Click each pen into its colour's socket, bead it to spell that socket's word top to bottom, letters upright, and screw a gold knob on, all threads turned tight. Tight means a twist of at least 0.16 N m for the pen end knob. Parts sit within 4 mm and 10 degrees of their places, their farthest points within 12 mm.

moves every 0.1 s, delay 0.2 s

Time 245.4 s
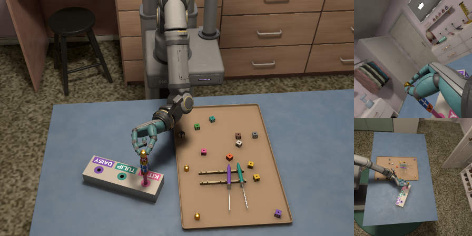C546 R478705422504504400400500496001t513530604i513549605m506538552e497653525

Rt504523490i505476488
R500500499500497500500t501508497i501491497
R500500499500494500500t500499500i500501500
R499501499500493500500t500499500i500501500
R499501498500494500500t501498500i500501500
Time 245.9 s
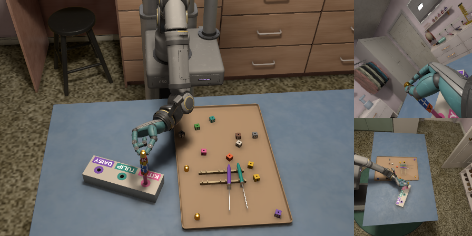C546 R478705422504504400400500496001t513530604i513550605m506538552e497653525

R499502499500494500500t501498500i500501500
R499502499500495500500t501495500i500503499m500500501
Rt500495500i500503499m500497503
Ri500503499m500499505
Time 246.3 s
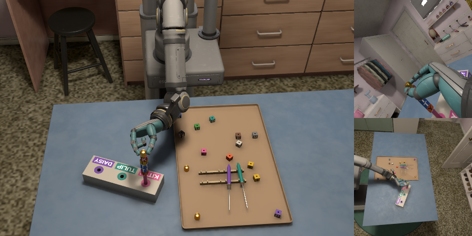C546 R478705422511503401401500489006t513527604i513553606m506538552e495652526

Ri500502500m500499506
Ri500500501m500500505
Rm500500504
Rm500501503
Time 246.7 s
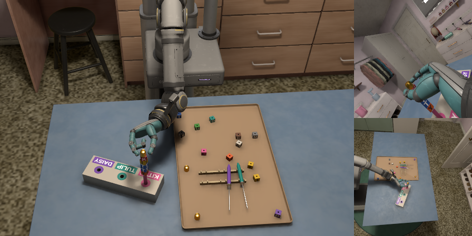C546 R478705422514503401401500486011t513523604i513557605m506536557e495652526

R500496500t500501501i500498500m500500503
R500487500t500502500i500496499m500500501
R506481501503500500500t500501501i500498500m500500501
R518480503508500501500t500501500i500498500
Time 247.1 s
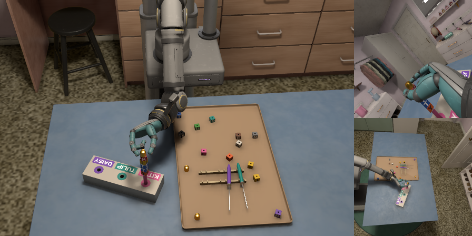C546 R478705422514504401401500486011t513522604i513556606m506537562e495652526

R532489506514500501500t500502499i500497499m500500499
R545503508518501502500t500502500i500499500m499500500
R552515509522501502500i500501500
R556523510523501502500
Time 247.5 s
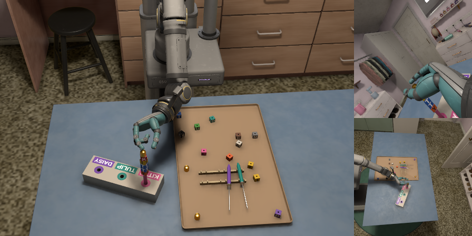C546 R482699423513510401401500487008t513524604i513553605m506536562e496647531

R558526510524501502500
R558527510524501502500
R558528510525502502500
R558528509525502502500
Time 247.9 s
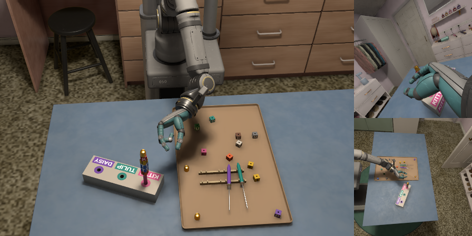C546 R499705426511533406401501488007t513525605i513553605m505537562e502646533

R558528509525501502500
R557529509525501502500
R557529510525501502500
R557529510525501502500
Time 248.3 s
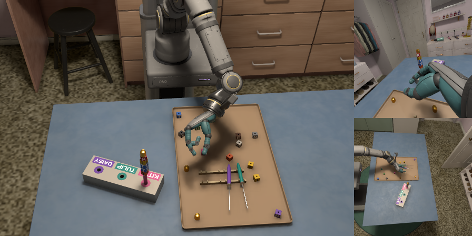C546 R517714430508557418400501490007t513526605i513553605m505537562e507650530

R555529509524501502500
R551529508522501502500
R541530507518501501500
R527529505512501501500
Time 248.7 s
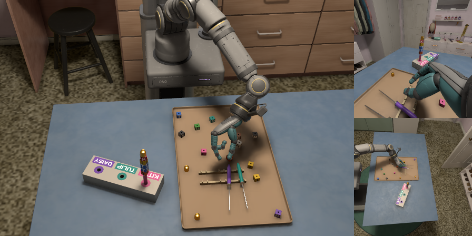C546 R536723434506577436400500492007t513526605i513553605m505537562e514659524

R514524503
R506515501
hold
hold
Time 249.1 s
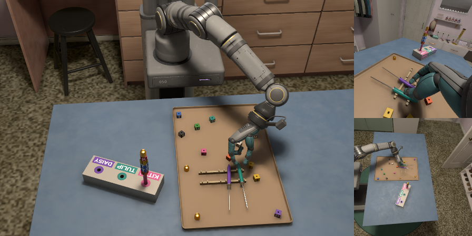C546 R547733436504586449400500493007t513526605i513553605m505537562e521670519

hold
R499506496
R499511492
R500517489
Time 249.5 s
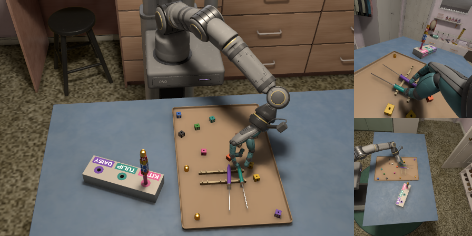C546 R547734436504586450400500493007t513526605i513553605m505537562e522671519

R500519489
R500520492
R500518495
R499513497
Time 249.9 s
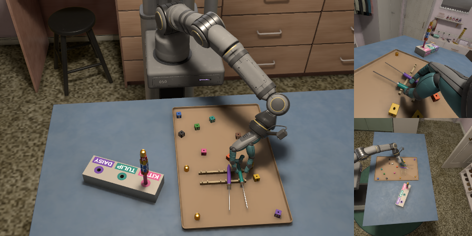C546 R547739433503586450400500493007t513526605i513553605m505537562e523676517

hold
hold
R499502500
hold
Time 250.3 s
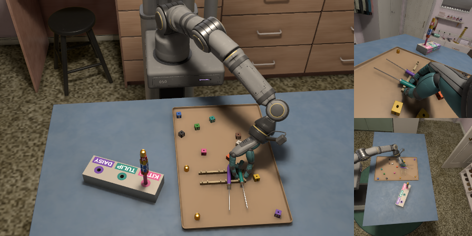C546 R547743432504586450400500493007t513526605i513553605m505537562e524679516

hold
Rt499505500i500496500
hold
Rt500506500i500495500
Rt500506500i500495500
Rt501504499i501497499
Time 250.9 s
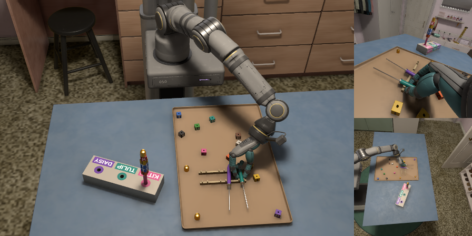C546 R547743432504586450400500493002t512529605i513550605m505537562e524680516

Rt501508497i501492497m500500498
Rt501512495i502488495m501500497
hold
Ri502490496m500500497
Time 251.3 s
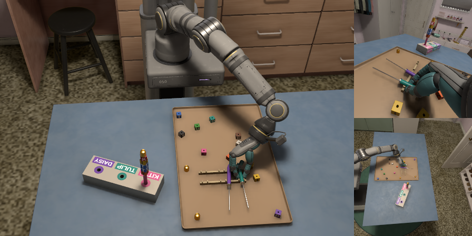C546 R547743432504586450400500493000t513531605i513549605m505537561e524680516

Rt501507498i501494498
Rt501506499i501495499m500500497
hold
R498495501m500500498
